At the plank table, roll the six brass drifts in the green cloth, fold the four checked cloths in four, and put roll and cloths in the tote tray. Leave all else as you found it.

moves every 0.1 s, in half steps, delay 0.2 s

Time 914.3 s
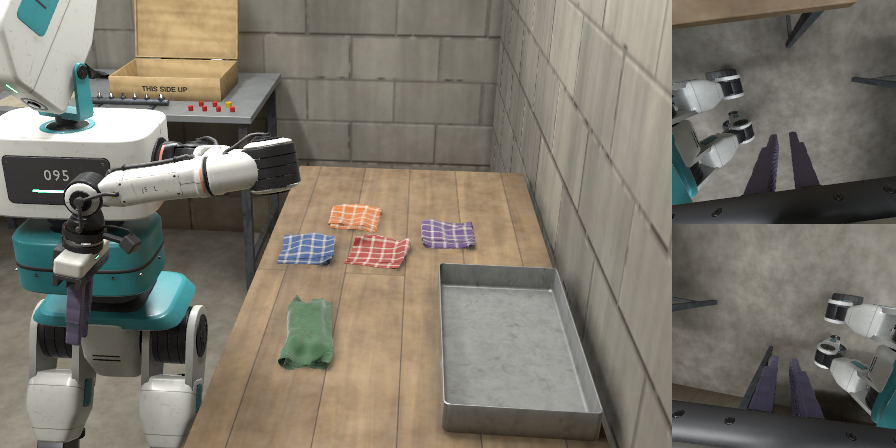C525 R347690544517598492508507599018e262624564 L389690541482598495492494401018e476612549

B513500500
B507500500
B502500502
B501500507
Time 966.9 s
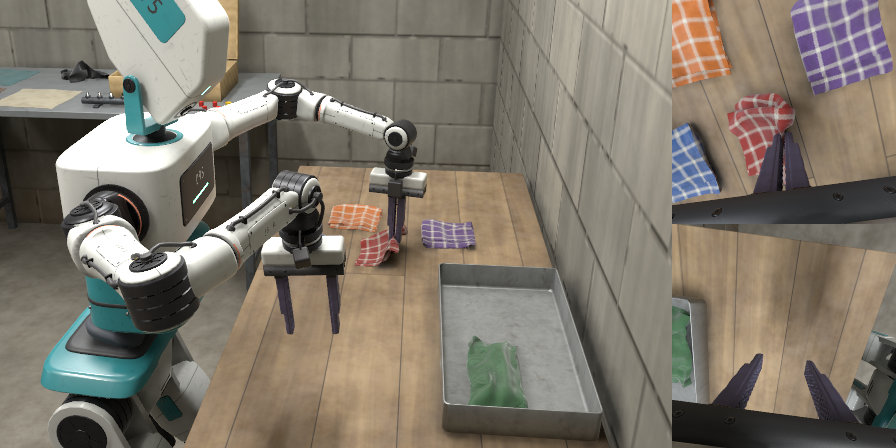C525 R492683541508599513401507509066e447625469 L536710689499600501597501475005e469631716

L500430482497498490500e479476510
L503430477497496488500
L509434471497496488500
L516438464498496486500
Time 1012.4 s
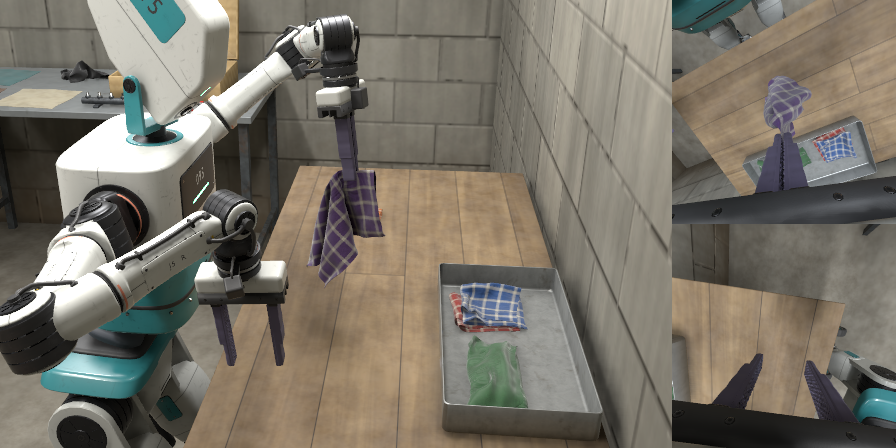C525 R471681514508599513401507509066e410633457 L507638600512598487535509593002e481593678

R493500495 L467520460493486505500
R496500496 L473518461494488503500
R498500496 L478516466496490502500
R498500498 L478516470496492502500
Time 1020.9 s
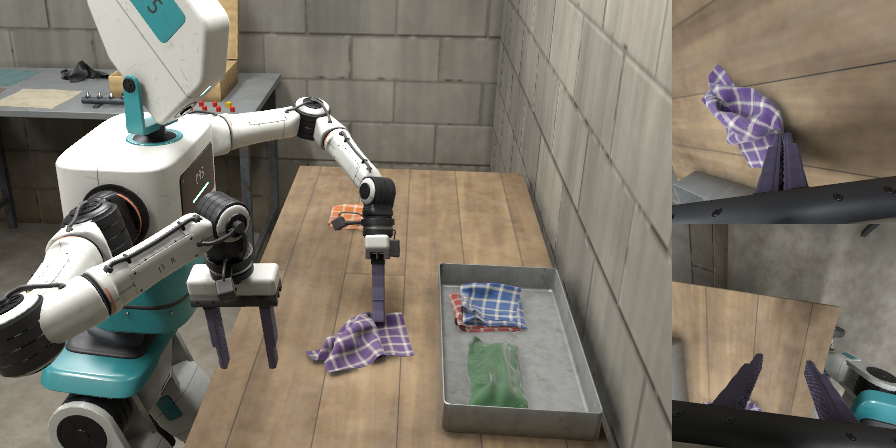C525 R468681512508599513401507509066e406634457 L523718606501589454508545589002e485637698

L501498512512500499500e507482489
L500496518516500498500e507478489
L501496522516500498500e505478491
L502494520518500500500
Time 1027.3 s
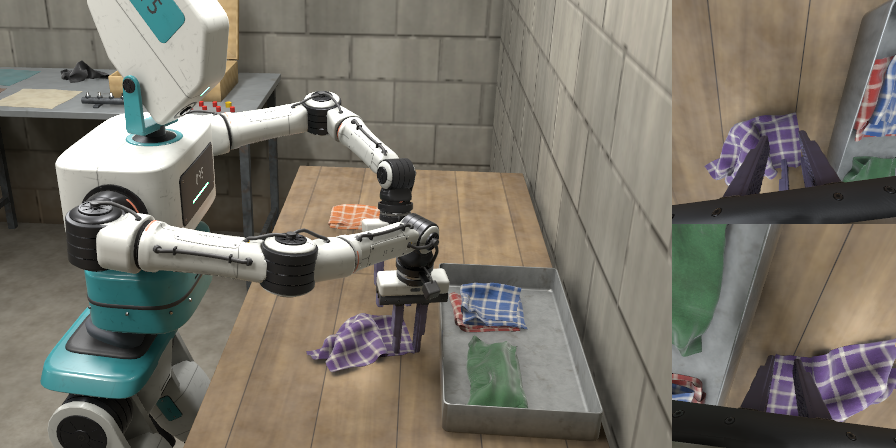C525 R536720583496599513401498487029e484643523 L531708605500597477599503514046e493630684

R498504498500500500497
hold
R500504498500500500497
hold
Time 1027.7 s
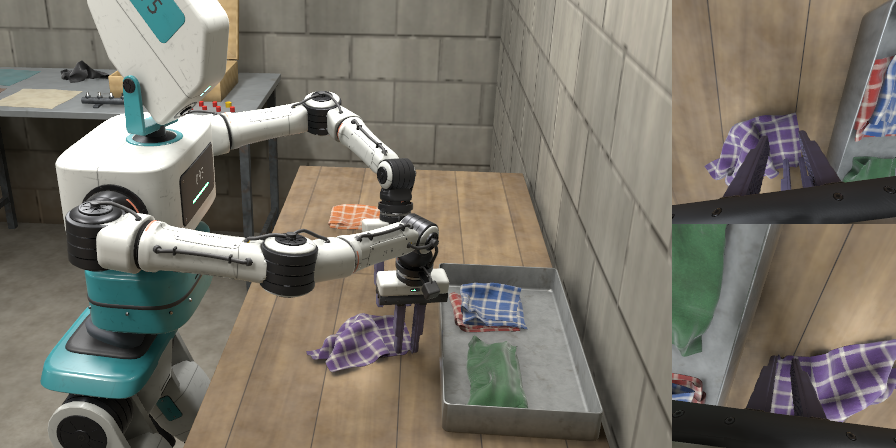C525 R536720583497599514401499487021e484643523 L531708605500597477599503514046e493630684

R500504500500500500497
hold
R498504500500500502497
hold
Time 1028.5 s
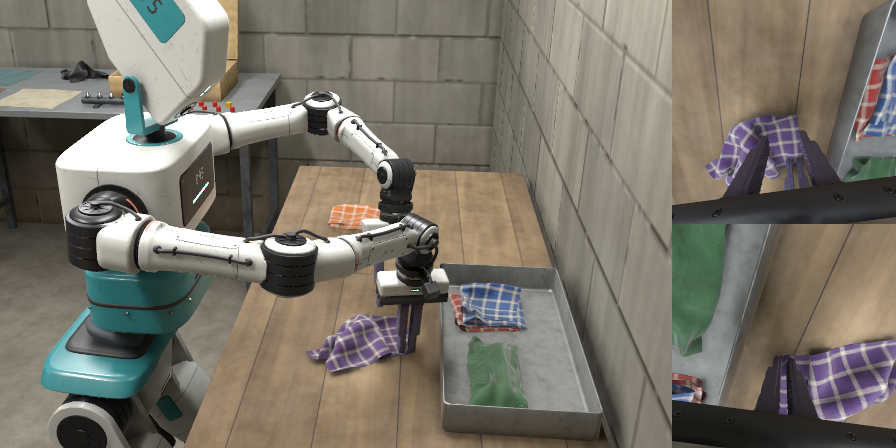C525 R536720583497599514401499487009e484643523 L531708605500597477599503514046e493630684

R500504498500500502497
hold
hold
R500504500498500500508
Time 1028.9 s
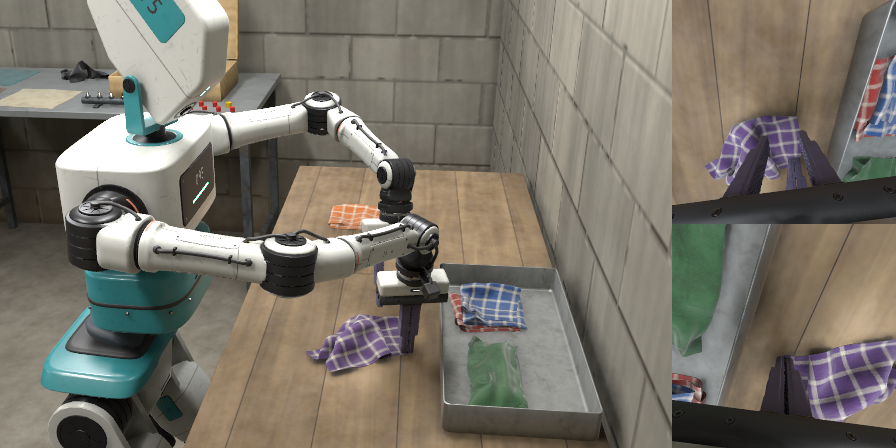C525 R536720583497599514401498487002e484643523 L531708605500597477599503514046e493630684

hold
hold
hold
R500502498500500500508
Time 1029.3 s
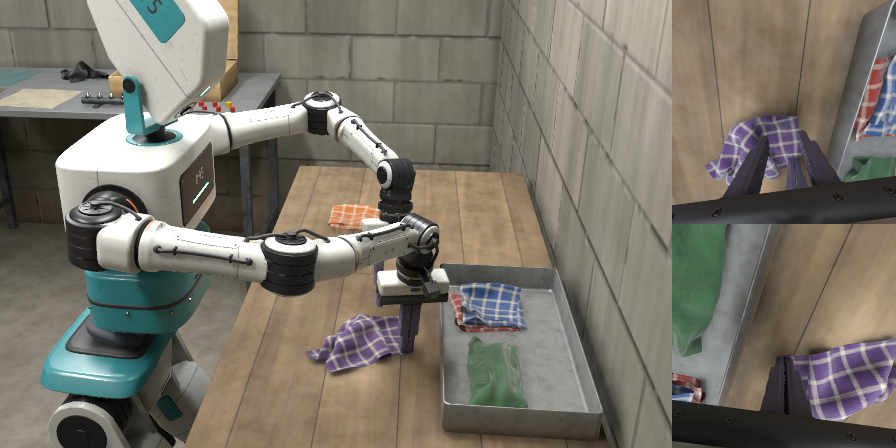C525 R536720583496599513401498487002e484643524 L531708605500597477599503514046e493630684

hold
hold
hold
hold
R500502500500500500490
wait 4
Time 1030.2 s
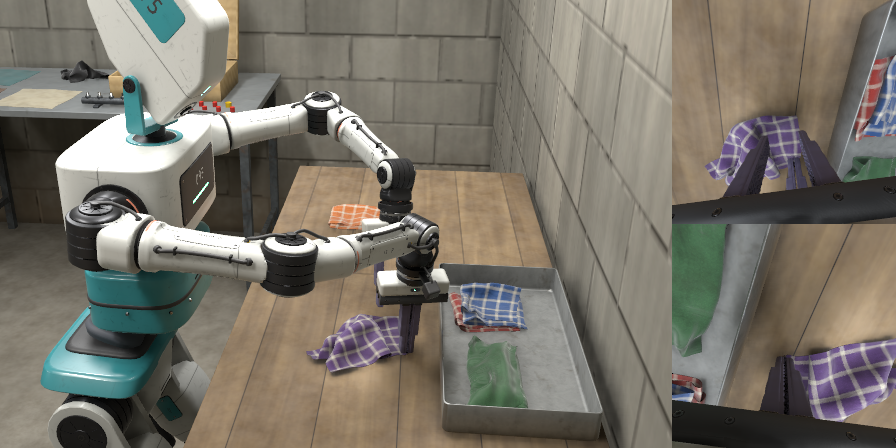C525 R536720583496599513401498487002e484643523 L531708605500597477599503514046e493630684

hold
hold
R498496500e497490494
R496490498
R496484500
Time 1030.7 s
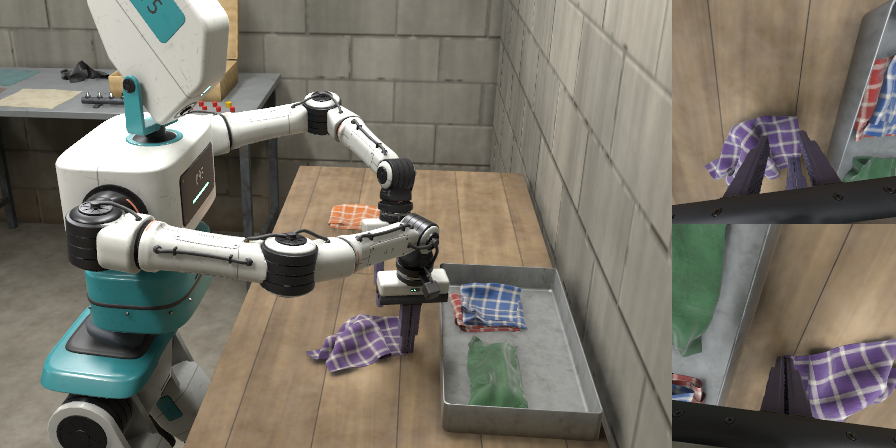C525 R536720583496599513401498487002e484643523 L531708605500597477599503514046e493630684

R496482500
R496482500
R492482499
R490482499
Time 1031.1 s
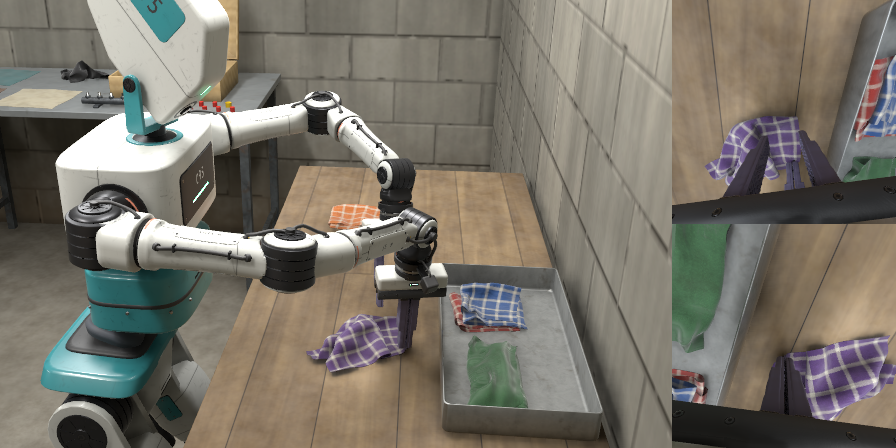C525 R535717583496599513401498487002e484641522 L531708605500597477599504514046e493630684

R490482499
R490484499
R492486499
R492488499
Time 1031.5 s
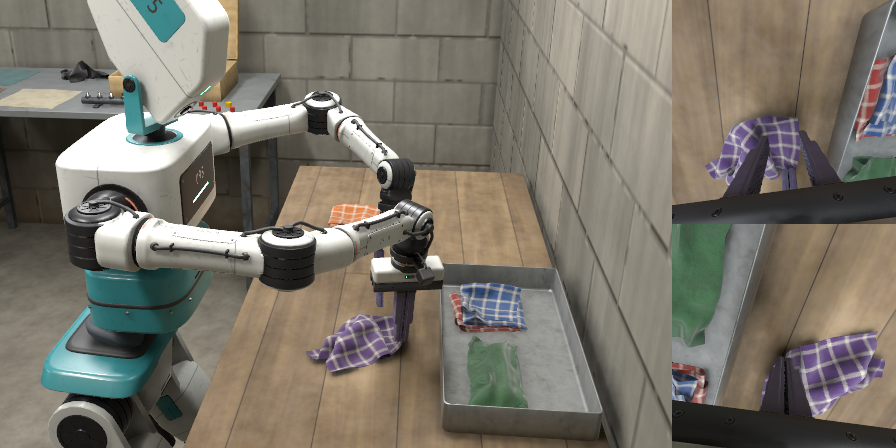C525 R533713583496599513401498487002e484639520 L531708605500597477599504514046e493630684

R492488499
R492488501
R492488501
hold
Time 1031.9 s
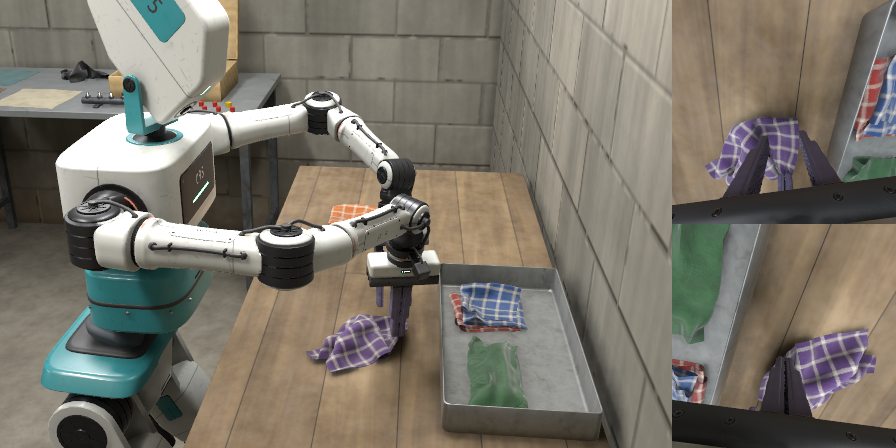C525 R531710583496599513401498487002e483637518 L531708605500597477599504514046e493630684

hold
hold
R496494498500500498500 L502494504
R492486499 L505488509
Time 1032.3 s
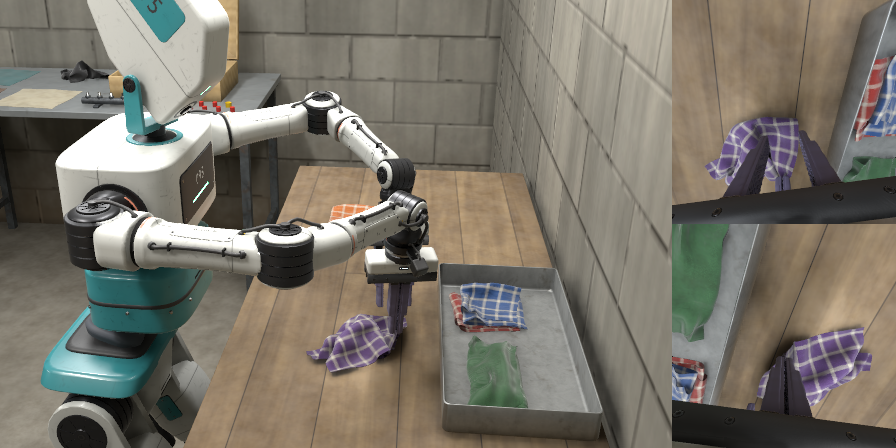C525 R530709583496599513401498487002e483636518 L531708605500597477599504514046e493630684

R490480499502500498500 L506484513
R488478499502500498500e496478486 L508484515
R486476498500500496500e494478483 L508484515
R482474498500500496500e494482483 L508482515
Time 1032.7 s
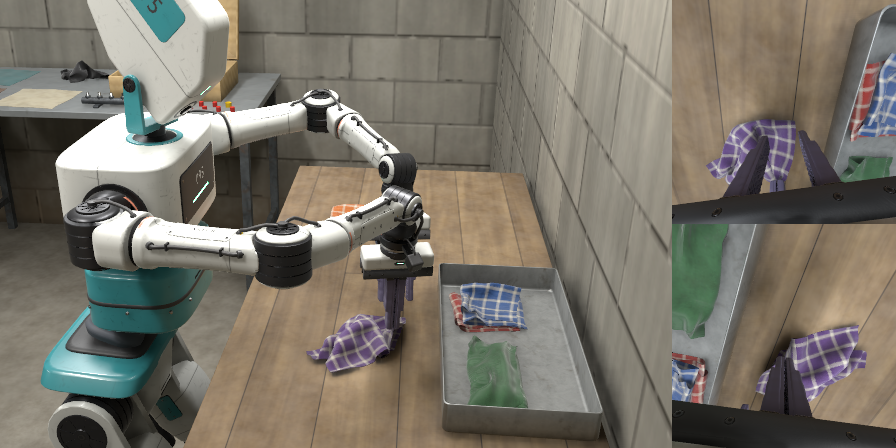C525 R528706583498599514401500487002e483635515 L532705607500597477599503513046e492629685

R478472499502500496500 L508480517
R473472497502500496500 L508478517
R471472495504498496500 L508480515500500498500
R469474496504498496500 L508482513
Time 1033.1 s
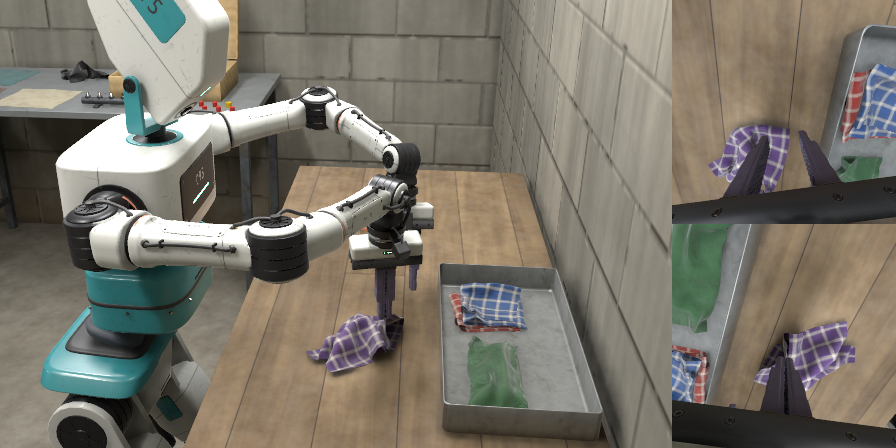C525 R524700582502599514401504487002e481630511 L534701611500597477599503514046e491628687

R469478496502500496500 L505484511
R471478495502500496500 L505484511500500498500
R471480497504500496500 L505486509
R473482497504500496500 L505488507
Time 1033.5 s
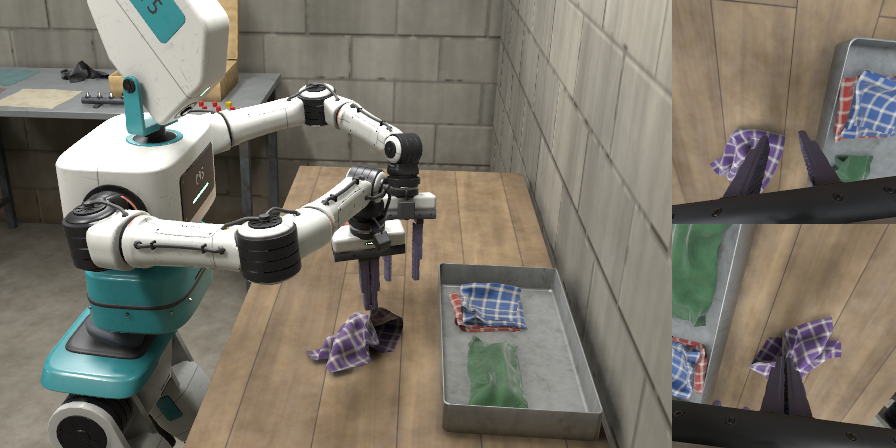C525 R517694581506599516401508487002e478627505 L535697614501597477599502514046e490626689

R477484497 L505488507502500498500
R479486496500500498500 L503490508
R479486496502500498500 L503492508
R482488498502500498500 L503492506
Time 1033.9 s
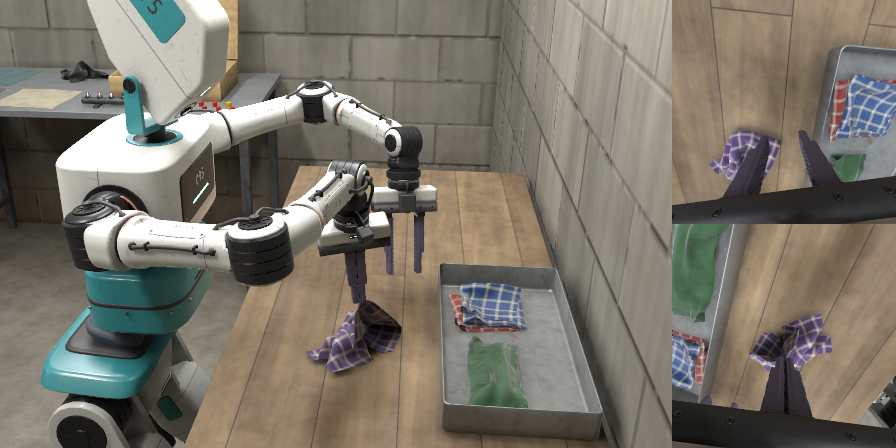C525 R512690581509598518401511487002e476626500 L536694616502597478599501514046e489625691

R484490498502498498500 L502492504e496488502
R488490497 L502494504e496490502
R494494499500500498500 L502496504
hold
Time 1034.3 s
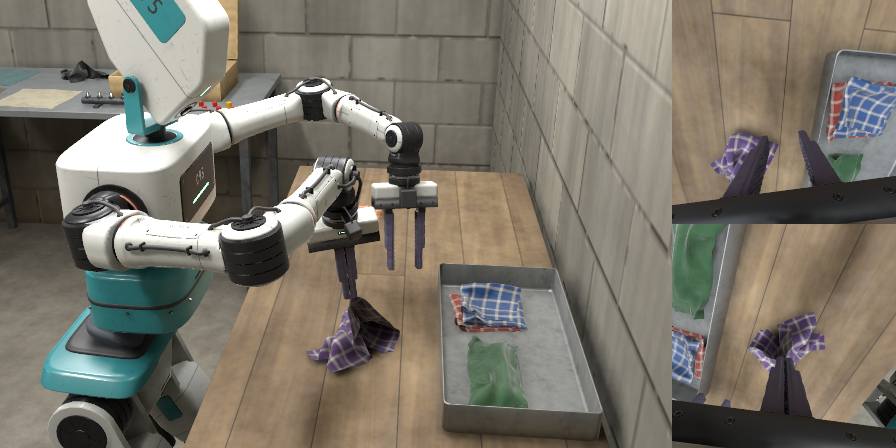C525 R508688580511598519402513486002e474624497 L537692617503597478599501513046e489624691

L500500500
R500500500
hold
hold
hold
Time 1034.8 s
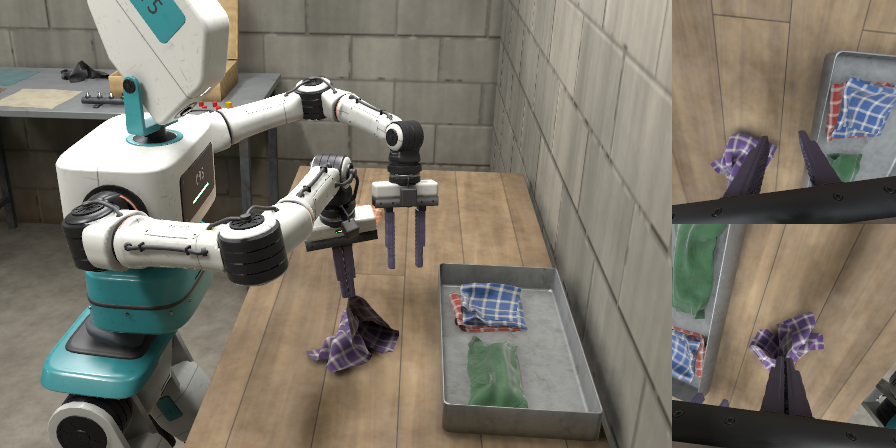C525 R507687580511598519402514487002e474624497 L537692617502597478599501514046e489623691

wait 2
R492500501502512502500 L499504492500502500494
R486502504503524506500e498490500 L496506482
R484502504503528506500 L495508478500504502500
R482502504503528508500 L493508479500504504500
R482502504503532508500 L493510479500504504500
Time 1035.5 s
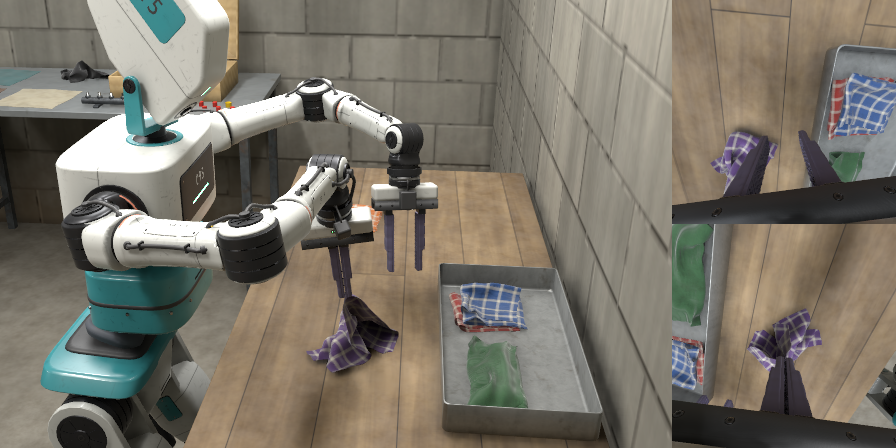C525 R505687580511598519401511498002e474623497 L536693615502597478599501512046e489624690

R480502504503534508500 L493510477500504502500
R480502504503532508500 L495510476500504502500
R480502504503532510500 L495510474500504502500
R482502504503534510500 L495510476500504502500
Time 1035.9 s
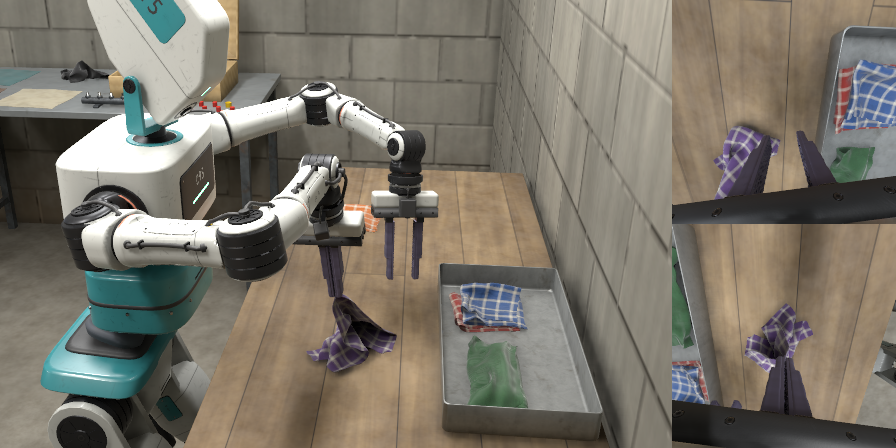C525 R501688581510598518403506522002e473622497 L535695610499598478600503509040e491625686

R482502504503534508500 L495508476500504502500
R480504504503532508500 L495508476500504504500
R480504504503532508500e498488502 L493510475
R480502502503532510500e498488502 L493510477498504502500
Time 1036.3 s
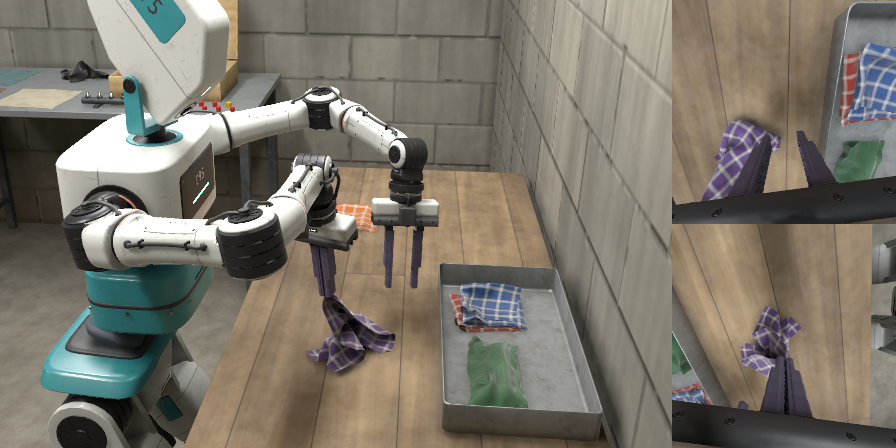C525 R497688582509598518411499546002e474622497 L534697605496598479600505506040e493626681

R480502504501532510500e500494500 L493510479498504502500
R480502504503534508500 L495510476500504504500
R482502504503534508500 L495510474
R484502502503530508500 L495508476500504502500
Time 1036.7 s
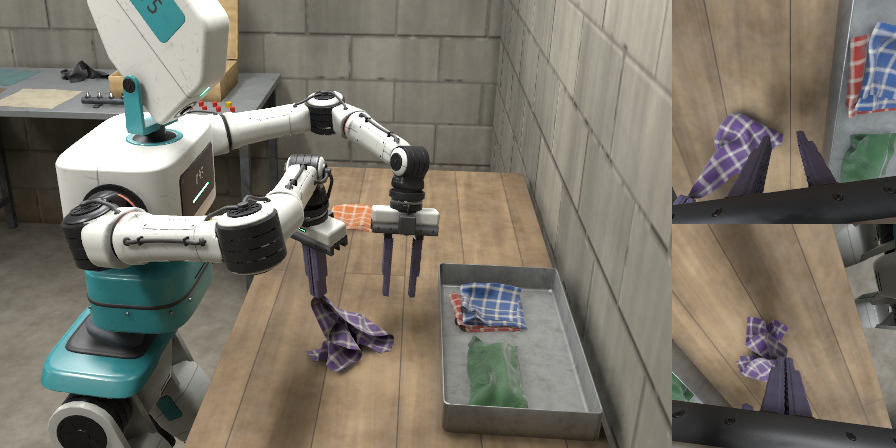C525 R493689583506598518426493567002e473620497 L532700599493597478600508503040e495627677

R482502504503528508500 L494508481500504502500
R484502504503526506500 L496508482500502502500
R488502503501522506500 L496506484500502502500e502498486
R492502501500512504500 L497504490
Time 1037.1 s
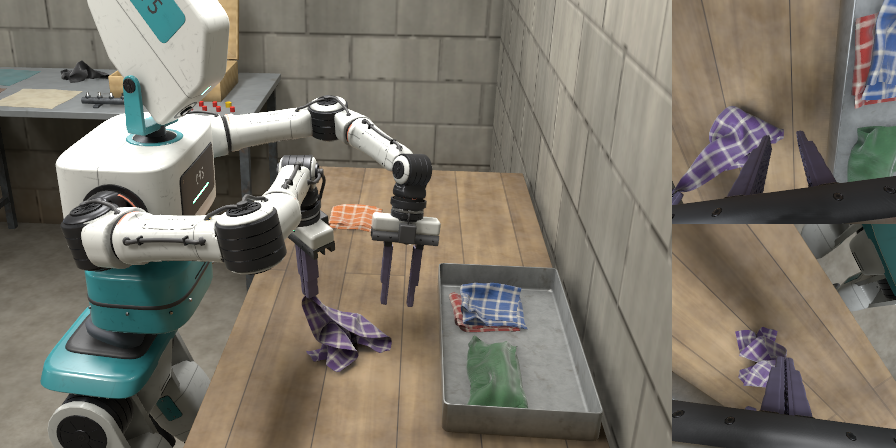C525 R489689584506598519444487582002e473619497 L531702594490597479600510500040e497629672

hold
hold
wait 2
R501498506500506500500 L497504494500502498496
R499498512502510500500 L495510489502504498500
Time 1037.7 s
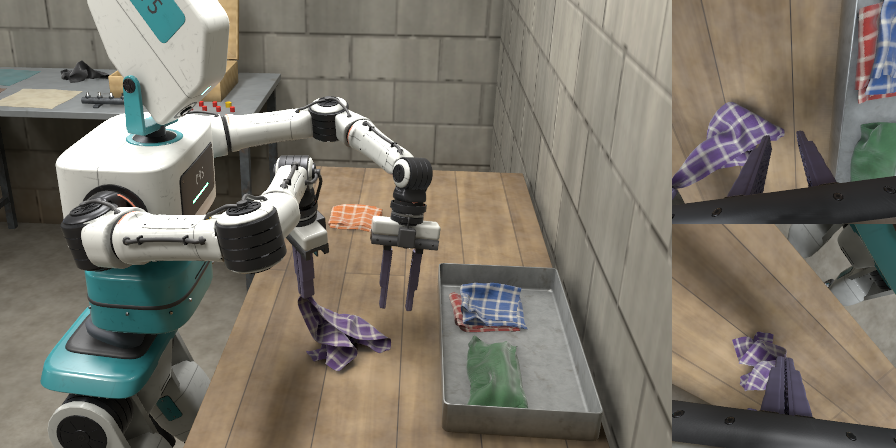C525 R487690584505598519451486586002e473619497 L531702593490597479599511500040e497629669

R500498516502510502500 L490514485504504498500
R500500518504512502500 L490516483504504496500
R500500520504514502500 L488518481504504496500
R499498522504514502500 L486518480504504496500
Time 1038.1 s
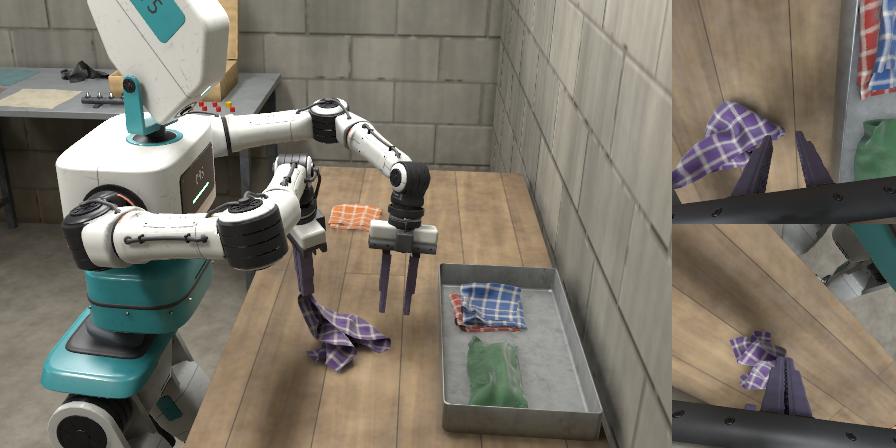C525 R487689586506598519455485588002e474619499 L530704591491598481600509498036e498629668

R499498522504514502500 L488518479504506496500
R500498520504512502500 L490516481502506496500
R500498516502512502500 L490514483502504496500
R500500516502512500500 L490514485504502496500
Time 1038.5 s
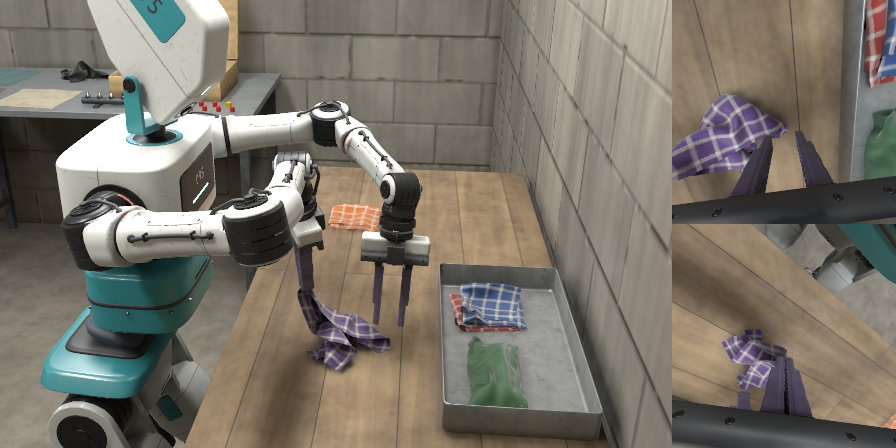C525 R487689591506597522464482592002e475619502 L527708587493598484600506495036e498630664

R500500514502510500500 L490514487504502496500
R499498512502508502500 L493510489502504498500
L497506492
R500500502 L500502496
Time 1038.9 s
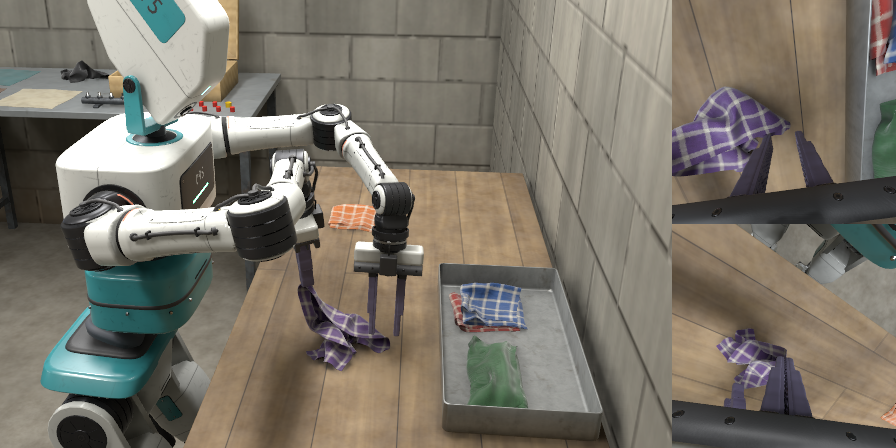C525 R487689595508597523473480594002e477618505 L525711583496599486600503492036e499631660

hold
hold
L498514502e500500500
L498530502
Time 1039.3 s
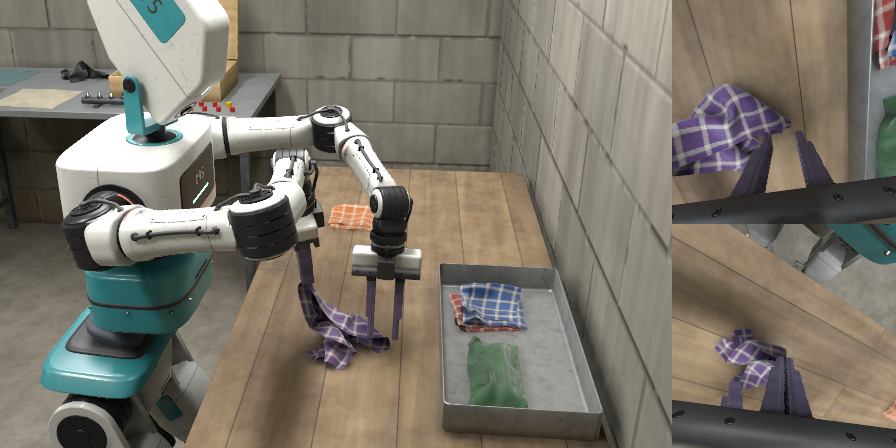C525 R487689596508597523475479595002e477618505 L524712582496599486600502490036e499631659

L498534500
L500530500
L498522502
L498514502
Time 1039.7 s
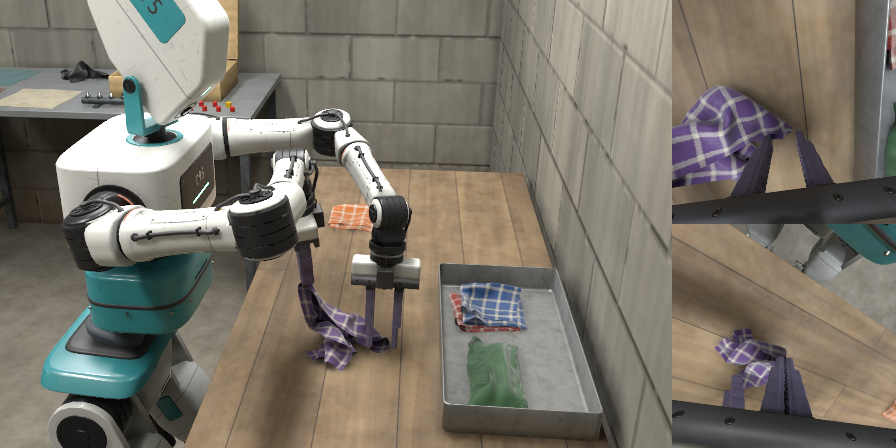C525 R487689596508597523475479595002e477618505 L524718582496599486600502490036e499633659

L500508500
hold
hold
hold
L500504500500500498497
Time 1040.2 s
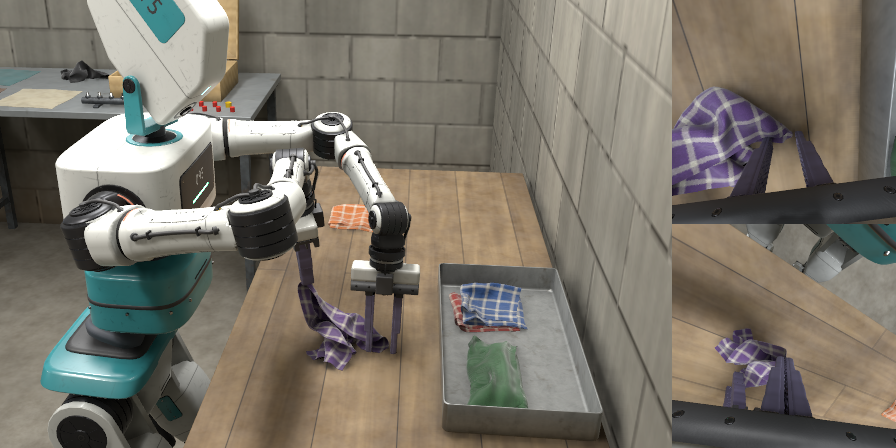C525 R487689596508597523475479595002e477618505 L524720582496599486600502490036e499635659

L500504500500500498496
hold
hold
L500504500500500500497
hold
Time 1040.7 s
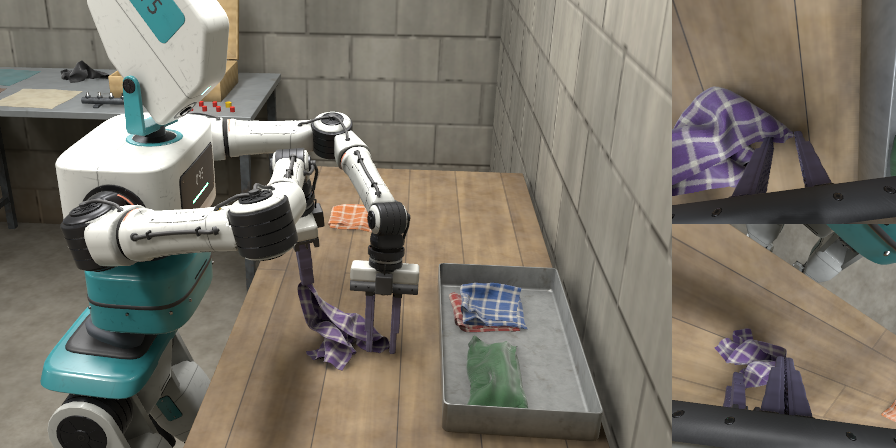C525 R487689596508597523475479595002e477618505 L524720582497599486600502490033e499635659

L500504500500500500497
hold
L500504500500500500497
hold
